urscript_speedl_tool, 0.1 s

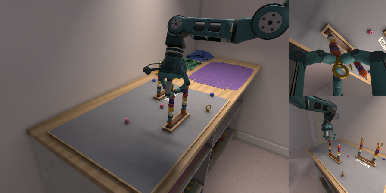R 112 340 715, 9 97 21, 36 -23 91, 11, tips 0 -13 135, 12 7 136, -12 7 136. Base. Camera 510, 1 44 90, 100 -2 0

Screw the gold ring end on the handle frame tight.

speedl(in_tool([-0.011, 0.002, -0.004, 0.01, -0.48, 2.07]), a=5)
rq_move(255)
set_thumb([0.000, 0.000, 0.000])
set_index([0.000, 0.000, 0.000])
set_middle([0.000, 0.000, 0.000])
set_base([0.000, 0.000, 0.00])
